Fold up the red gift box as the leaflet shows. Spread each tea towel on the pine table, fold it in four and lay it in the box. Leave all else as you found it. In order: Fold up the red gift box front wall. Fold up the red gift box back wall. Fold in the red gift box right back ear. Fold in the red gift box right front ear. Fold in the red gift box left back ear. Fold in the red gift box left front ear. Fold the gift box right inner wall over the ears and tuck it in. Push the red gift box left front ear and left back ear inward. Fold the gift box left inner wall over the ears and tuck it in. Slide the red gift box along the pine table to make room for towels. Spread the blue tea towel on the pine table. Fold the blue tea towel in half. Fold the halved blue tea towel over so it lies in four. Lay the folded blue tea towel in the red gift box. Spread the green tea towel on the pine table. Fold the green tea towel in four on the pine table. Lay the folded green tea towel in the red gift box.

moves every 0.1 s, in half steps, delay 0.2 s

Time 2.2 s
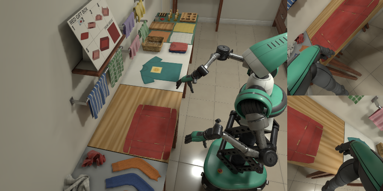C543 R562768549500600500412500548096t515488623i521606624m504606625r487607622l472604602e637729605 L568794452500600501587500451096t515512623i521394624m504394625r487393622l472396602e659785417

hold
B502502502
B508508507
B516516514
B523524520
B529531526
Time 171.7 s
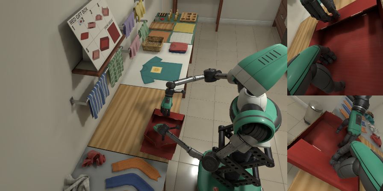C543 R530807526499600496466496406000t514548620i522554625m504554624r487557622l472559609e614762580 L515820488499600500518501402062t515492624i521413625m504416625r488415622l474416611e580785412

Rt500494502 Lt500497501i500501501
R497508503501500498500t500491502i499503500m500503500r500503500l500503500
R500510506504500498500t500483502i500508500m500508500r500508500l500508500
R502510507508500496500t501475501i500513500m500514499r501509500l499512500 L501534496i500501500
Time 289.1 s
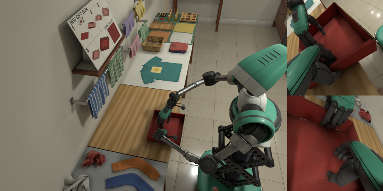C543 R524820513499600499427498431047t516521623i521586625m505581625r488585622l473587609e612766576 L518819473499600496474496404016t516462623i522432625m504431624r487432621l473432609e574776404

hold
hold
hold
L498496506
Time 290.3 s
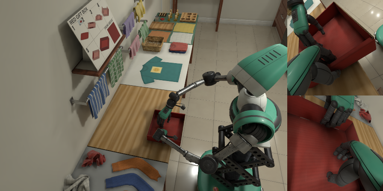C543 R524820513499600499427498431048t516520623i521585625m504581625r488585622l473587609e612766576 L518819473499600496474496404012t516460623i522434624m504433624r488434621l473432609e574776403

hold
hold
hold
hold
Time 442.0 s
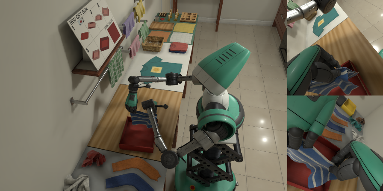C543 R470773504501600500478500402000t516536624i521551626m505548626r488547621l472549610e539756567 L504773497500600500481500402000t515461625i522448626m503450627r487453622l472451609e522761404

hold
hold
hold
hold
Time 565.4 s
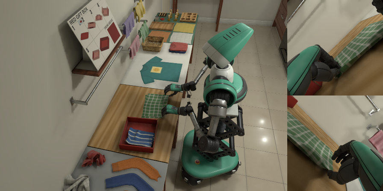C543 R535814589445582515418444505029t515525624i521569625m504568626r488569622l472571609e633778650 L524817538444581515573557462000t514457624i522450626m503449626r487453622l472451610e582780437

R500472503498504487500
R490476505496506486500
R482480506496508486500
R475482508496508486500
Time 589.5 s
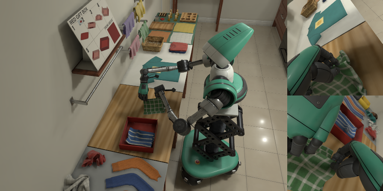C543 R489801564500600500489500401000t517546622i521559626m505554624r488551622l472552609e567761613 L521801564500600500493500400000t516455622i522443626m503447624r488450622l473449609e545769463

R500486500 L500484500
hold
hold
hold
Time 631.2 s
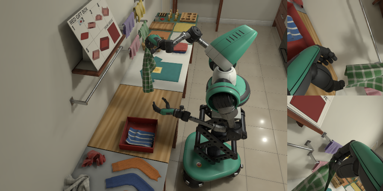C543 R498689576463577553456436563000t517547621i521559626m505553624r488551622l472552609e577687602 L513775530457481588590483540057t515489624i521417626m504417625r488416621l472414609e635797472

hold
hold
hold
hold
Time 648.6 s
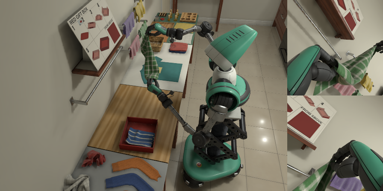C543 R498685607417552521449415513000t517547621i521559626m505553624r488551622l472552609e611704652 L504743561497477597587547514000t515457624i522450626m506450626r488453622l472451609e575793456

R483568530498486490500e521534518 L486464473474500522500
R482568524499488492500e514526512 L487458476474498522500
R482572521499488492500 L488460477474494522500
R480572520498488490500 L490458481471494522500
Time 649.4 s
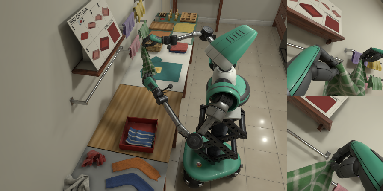C543 R490716617423563505437422504000t517547621i521559626m505554624r488551622l472552609e616716657 L498729552493516598567574493000t514456624i522450626m506449626r488453622l472451609e560768436

R481574497499488492500e488512498 L494454500472488521500
R481572489499488492500 L496454505473488519500
R479572485501488493500 L495454503473486519500
R481572482501488493500 L495454503473486519500
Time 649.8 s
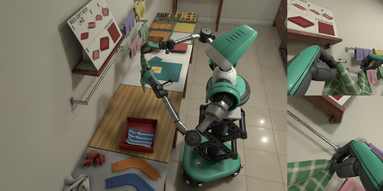C543 R486731616427568498432427498000t517547621i521559626m505554624r488551622l472552609e614720657 L497720551481534592556581482000t514456624i522450626m506450626r488453622l472451609e555759435

R482570477501488493500 L496456505473486519500
R485568474501488493500 L499458507475484518500
R486568473501490493500 L499458507475482518500
R487566468501490493500e475516492 L499460510475482518500
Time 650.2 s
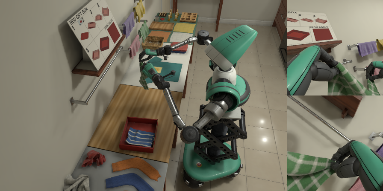C543 R482747611431572492429430491000t517547621i521559626m505554624r488551622l472552609e609724656 L495712552466547582548583472000t514456624i522450626m506450626r488453622l472451609e550752437

R486564467501490493500 L501462511477480518500
R487556466500490494500 L501468511479482516500
R489548467501492496500 L504472511481484513500
R492536472501494496500 L504478508485486511500
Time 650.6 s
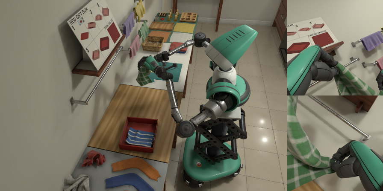C543 R479760604435575487426434486000t517548621i521559626m505554624r488551622l472552609e603728654 L494704554450555567542583463000t514456624i522450626m506450626r488453622l472451609e544746443

R494526479 L502484507489490507500
R498514487 L500492503493494505500
R500504497500498500500
L501500498500500500500
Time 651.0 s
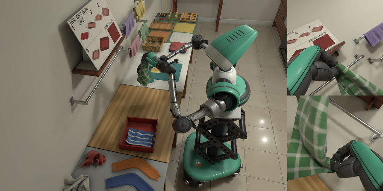C543 R478767600437576486425436484000t517548621i521559626m505554624r488551622l472552609e600731652 L494701555442557558540582459000t514456624i522450626m506450626r488453622l472451609e541742447

hold
hold
hold
hold
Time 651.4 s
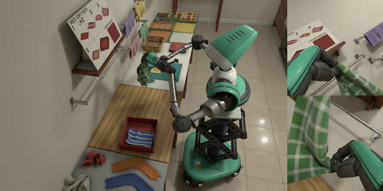C543 R478767600437577485425436483000t517548621i521559626m505554624r488551622l472552609e600731652 L494701555442557558540582459000t514456624i522450626m506450626r488453622l472451609e541742447

hold
hold
hold
hold
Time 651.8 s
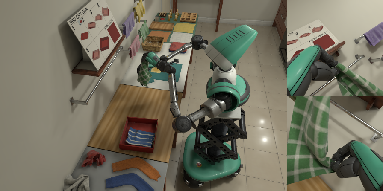C543 R478767600437577485425436483000t517548621i521559626m505554624r488551622l472552609e600731652 L494701555442557558541582459000t514456624i522450626m506450626r488453622l472451609e541743447

hold
hold
hold
hold
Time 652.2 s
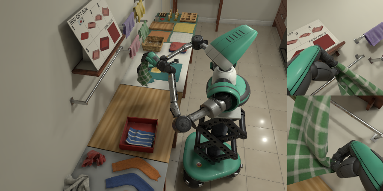C543 R478767600437577485425436483000t517548621i521559626m505554624r488551622l472552609e600731652 L494701555442557558541582459000t514456624i522450626m506450626r488453622l472451609e541743447

hold
hold
hold
hold
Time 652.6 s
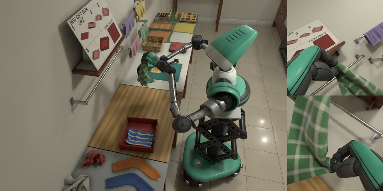C543 R478767600437577485425436483000t517548621i521559626m505554624r488551622l472552609e600731652 L494701555442557558541582459000t514456624i522450626m506450626r488453622l472451609e541743447

Rt503527483i499478490m500493496r499502500l500502501
Rt500505496i499494496m499505499r499513501l498511502
Rt499479503i501512500m499515501r499523500l499519501
Rt500468504i502515500m500519501r501520500l500521500
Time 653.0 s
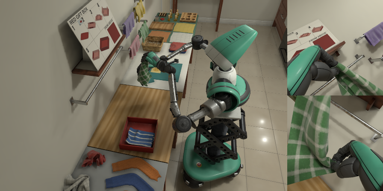C543 R478767600437577485425436483000t515547621i517560626m504555624r487554622l472556610e600731652 L494701555442557558541582459000t514456624i522450626m506450626r488453622l472451609e541743447

Rt499465503i503520500m500518501r501510499
Rt500482501i501511500m500512501r501508499l501510499
Rt500495500i501504500m500505501l501506499
Rm500502500r500505500
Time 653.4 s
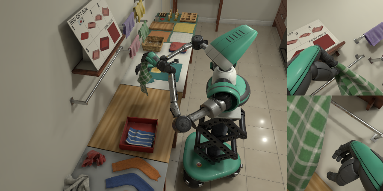C543 R478767600437577485425436483048t515515624i521578625m504576625r488573622l472577610e600731652 L494701555442557558541582459000t514456624i522450626m506450626r488453622l472451609e541743447

hold
hold
hold
hold
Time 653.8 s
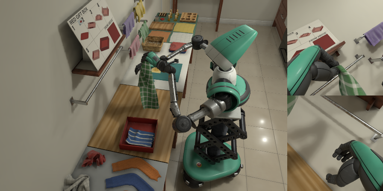C543 R478767600437577485425436483048t515515625i521578626m504578625r488578622l472580609e600731652 L494701555442557558541582459000t514456624i522450626m506450626r488453622l472451609e541743447

hold
hold
R513498506499500502500
R534494518495496506500
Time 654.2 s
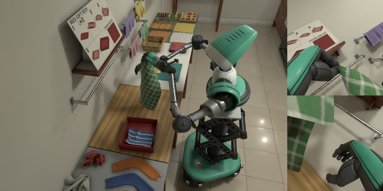C543 R478767600437577485425436483048t515515625i521578626m504578625r488578622l472580609e600731652 L494701555442557558541582459000t514456624i522450626m506450626r488453622l472451609e541743447

R549492526488496508500 L502498501
R552492523481498507500
R547494513473500504500
R539496507467506501500
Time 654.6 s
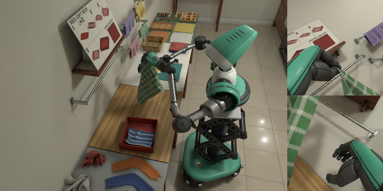C543 R487765604434572478429431487048t515515625i521578626m504578625r488578622l472580609e610736657 L494701555442557558540582459000t514456624i522450626m506450626r488453622l472451609e541742447

R532496506466510500500
R527496505464510499500
R526498503464510499500
R523500501464512499500
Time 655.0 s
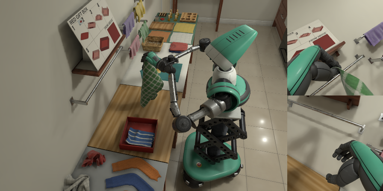C543 R494764605433565465428431508048t515515625i521578626m504578625r488578622l472580609e619743658 L494701555442557558541582459000t514456624i522450626m506450626r488453622l472451609e541742447

R520500501464512499500e523516501
R518498500464510499500
R520498498464510499500
R521500497464510499500
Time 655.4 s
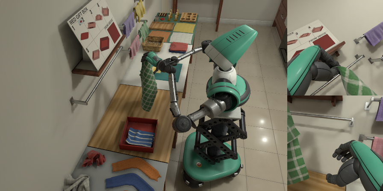C543 R498764605431556455429437532048t515515625i521578626m504578625r488578622l472580609e624747658 L494701555442557558541582459000t514456624i522450626m506450626r488453622l472451609e541743447

R522500495464510499500
R525498492466510500500
R525498489465510502500
R523498488465510502500
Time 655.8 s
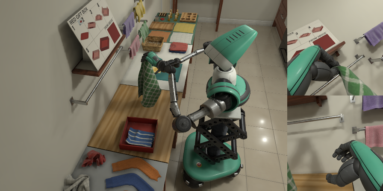C543 R503763604427544447431449552048t515515625i521578626m504578625r488578622l472580609e629750658 L494701555442557558540582459000t514456624i522450626m506450626r488453622l472451609e541743447

R524498487465510502500
R524498484465508502500
R524500481463508503500
R524500478463508503500e509532489
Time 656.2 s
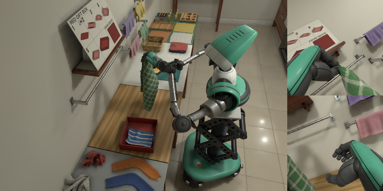C543 R508762601423529443436464568048t515515625i521578626m504578625r488578622l472580609e632753657 L494701555442557558540582459000t514456624i523450626m506450626r488453622l472451609e541743447

R523498475465510502500e510540485
R523498472465510502500e508546481
R522496474466508503500e509550476
R518500476470508501500e509554474
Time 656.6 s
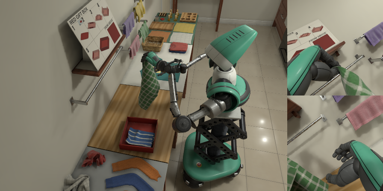C543 R513761597419513443441483579048t515515625i521578626m504578625r488578622l472580609e634760654 L494701555442557558540582459000t514456624i523450626m506450626r488453622l472451609e541742447

R515498479476506501500e506548474
R513498482482504503500e507538477
R509500489487504502500e506526484
Re502512491
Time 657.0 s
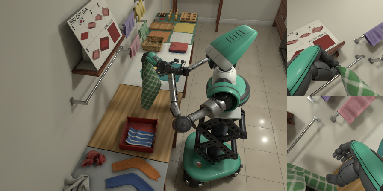C543 R516761593416502445445498584048t515515625i521578626m504578625r488578622l472580609e636770649 L494701555442557558541582459000t514456624i523450626m506450626r488453622l472451609e541743447

hold
hold
hold
hold
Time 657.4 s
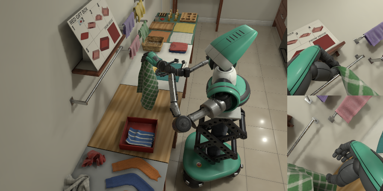C543 R517761592416500446446500584048t515515625i521578626m504578625r488578622l472580609e636771648 L494701555442557558540582459000t514456624i523450626m506450626r488453622l472451609e541742447

hold
hold
hold
hold
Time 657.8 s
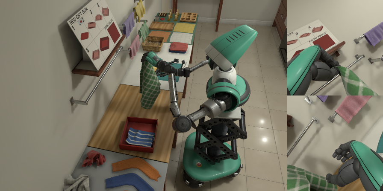C543 R517761592416500446446500584048t515515625i521578626m504578625r488578622l472580609e636771648 L494701555442557558540582459000t514456624i523450626m506450626r488453622l472451609e541742447

hold
hold
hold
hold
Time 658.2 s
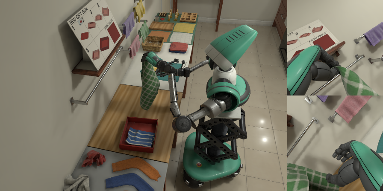C543 R517761592416500446446500584048t515515625i521578626m504578625r488578622l472580609e636771648 L494701555442557558540582459000t514456624i523450626m506450626r488453622l472451609e541742447

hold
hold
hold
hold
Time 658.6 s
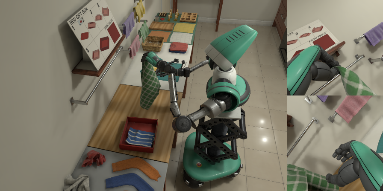C543 R517761592416500446446500584048t515515625i521578626m504578625r488578622l472580609e636771648 L494701555442557558540582459000t514456624i523450626m506450626r488453622l472451609e541742447

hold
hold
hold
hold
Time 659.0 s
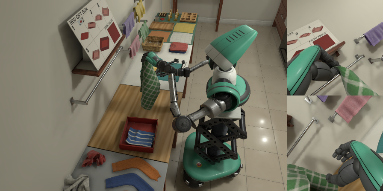C543 R517761592416500446446500584048t515515625i521578626m504578625r488578622l472580609e636771648 L494701555442557558540582459000t514456624i523450626m506450626r488453622l472451609e541742447

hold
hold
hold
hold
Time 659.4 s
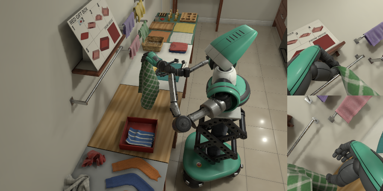C543 R517761592416500446446500584048t515515625i521578626m504578625r488578622l472580609e636771648 L494701555442557558540582459000t514456624i523450626m506450626r488453622l472451609e541742447

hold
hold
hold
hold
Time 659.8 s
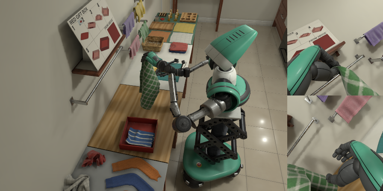C543 R517761592416500446446500584048t515515625i521578626m504578625r488578622l472580609e636771648 L494701555442557558540582459000t514456624i523450626m506450626r488453622l472451609e541742447

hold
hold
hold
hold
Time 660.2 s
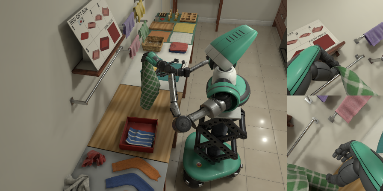C543 R517761592416500446446500584048t515515625i521578626m504578625r488578622l472580609e636771648 L494701555442557558540582459000t514456624i523450626m506450626r488453622l472451609e541742447

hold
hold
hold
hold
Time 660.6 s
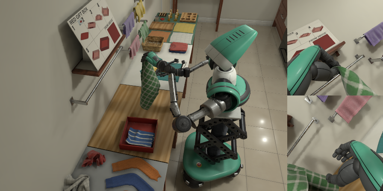C543 R517761592416500446446500584048t515515625i521578626m504578625r488578622l472580609e636771648 L494701555442557558540582459000t514456624i523450626m506450626r488453622l472451609e541742447

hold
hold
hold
Li495526486
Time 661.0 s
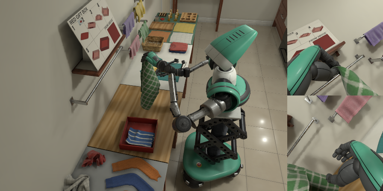C543 R517761592416500446446500584048t515515625i521578626m504578625r488578622l472580609e636771648 L494701555442557558540582459000t514456624i523450626m506450626r488453622l472451609e541742447

hold
hold
hold
hold
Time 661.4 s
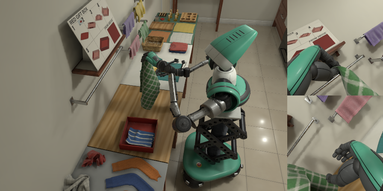C543 R517761592416500446446500584048t515515625i521578626m504578625r488578622l472580609e636771648 L494701555442557558540582459000t514456624i522450626m506450626r488453622l472451609e541742447

hold
hold
hold
hold
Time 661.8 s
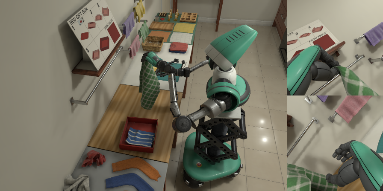C543 R517761592416500446446500584048t515515625i521578626m504578625r488578622l472580609e636771648 L494701555442557558540582459000t514456624i522450626m506450626r488453622l472451609e541742447

hold
hold
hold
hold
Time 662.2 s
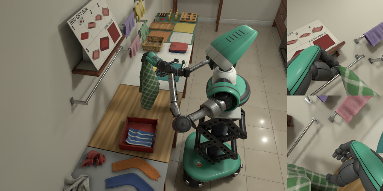C543 R517761592416500446446500584048t515515625i521578626m504578625r488578622l472580609e636771648 L494701555442557558540582459000t514456624i522450626m506450626r488453622l472451609e541742447

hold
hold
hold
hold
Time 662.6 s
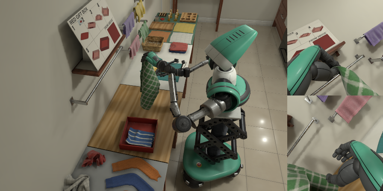C543 R517761592416500446446500584048t515515625i521578626m504578625r488578622l472580609e636771648 L494701555442557558540582459000t514456624i522450626m506450626r488453622l472451609e541742447

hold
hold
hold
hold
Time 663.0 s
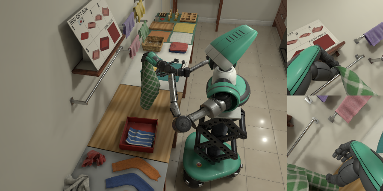C543 R517761592416500446446500584048t515515625i521578626m504578625r488578622l472580609e636771648 L494701555442557558540582459000t514456624i522450626m506450626r488453622l472451609e541742447

R496502505497504495500t500502500i500498500m500499500r500499500l500499500e498510493
R490504512493508486500t500505500i500495500m500495500r500495500l500495500e493520486
R486508517490512481500e487528481
R483510520487516478500t500506499m500499500e478532476
